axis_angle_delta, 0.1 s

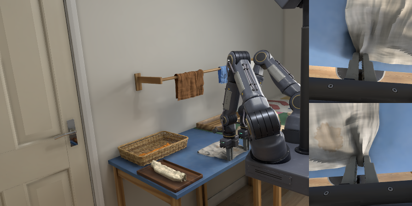R 342 -129 13, 1 0 -100, 1 -100 0, 12. L 335 47 14, 1 -1 -100, 1 -100 1, 6. Base. Camera -476 1191 631, 76 -62 -20, -64 -76 -9

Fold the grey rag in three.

right position: -0.1 -0.2 -0.3; rotation: -0.94 0.30 -0.17 0.7; gripper: 1.1
left position: 0.0 0.1 -0.1; rotation: 0.93 0.26 0.25 0.6; gripper: 0.7
base: 0.0 0.0 0.0
